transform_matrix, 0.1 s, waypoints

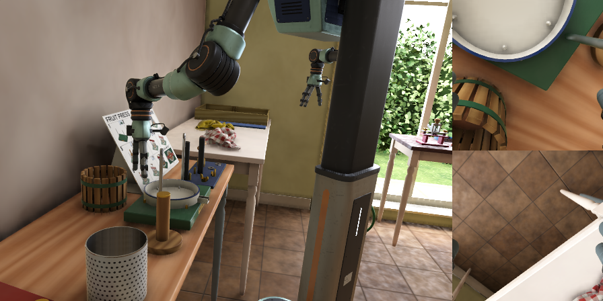R 425 -591 1066, 0 0 -100, 0 100 0, 126, tips 0 -75 146, 12 74 147, -12 74 147. L 322 425 903, -16 6 -99, -91 37 17, 126, tips 0 75 145, 12 -74 147, -12 -74 147. Base. Camera -544 894 1228, 71 -66 -25, -67 -74 7
right matrix: -1.000 0.000 -0.002 0.425 0.000 1.000 0.002 -0.591 0.002 0.002 -1.000 1.066; gripper: 0.126; thumb: 0.000 -0.075 0.146; index: 0.012 0.074 0.147; middle: -0.012 0.074 0.147
left matrix: -0.372 -0.915 -0.156 0.322 -0.928 0.366 0.064 0.425 -0.002 0.169 -0.986 0.903; gripper: 0.126; thumb: 0.000 0.075 0.145; index: 0.012 -0.074 0.147; middle: -0.012 -0.074 0.147
base: 0.000 0.000 0.000

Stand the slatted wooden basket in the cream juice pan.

right matrix: -1.000 0.000 -0.001 0.425 0.000 1.000 0.002 -0.591 0.001 0.002 -1.000 1.066
left matrix: 0.052 -0.990 -0.133 0.343 -0.999 -0.052 -0.001 0.438 -0.006 0.133 -0.991 0.905; thumb: 0.000 0.076 0.145; middle: -0.012 -0.074 0.146
